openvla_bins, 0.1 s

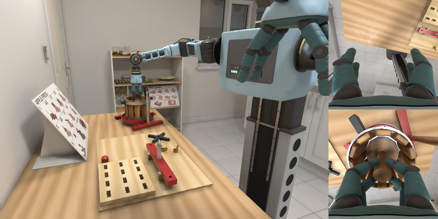R -164 -79 1221, 0 96 30, -15 -29 94, 11, tips 19 -15 129, 19 12 130, -19 10 130, -19 -13 129. L 194 -50 326, 0 96 28, -51 -24 82, 112, tips 19 66 131, 19 -66 131, -19 -66 131, -19 66 131. Base. Camera 1212, 0 -96 -28

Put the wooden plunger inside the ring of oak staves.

128 129 128 128 128 128 0 128 128 128 128 128 128 128 128 128 128 128 128 128 128 128 128 128 128 255 128 128 128 128 128 128 128 128 128 128 128 128 128 128 128
